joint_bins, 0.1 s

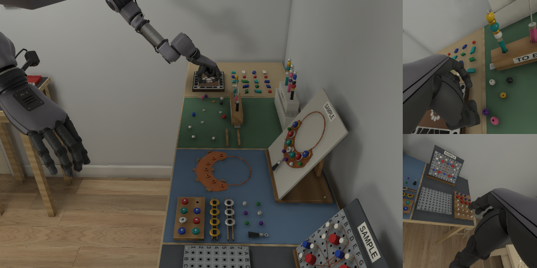R joints -17 71 133 38 -62 46, 430 -399 373, 0 0 -100, 100 0 0, 96, tips 15 -12 123, 26 105 124, 5 106 125, -16 106 122, -40 102 103. L joints -38 35 92 -17 -40 91, 236 548 77, 3 2 -100, -61 -79 -4, 13, tips 16 -27 108, 23 -66 110, 5 -43 74, -11 -40 66, -27 -38 59. Torso joints 783. Base. Camera 942 -742 777, -42 72 -55, 87 49 -1

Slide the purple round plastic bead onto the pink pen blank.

128 128 128 128 128 128 255 128 128 128 128 128 128 128 128 128 128 128 128 128 128 128 132 123 120 123 129 134 35 128 128 128 128 128 128 128 128 128 128 128 128 128 128 128 128 128 128 128
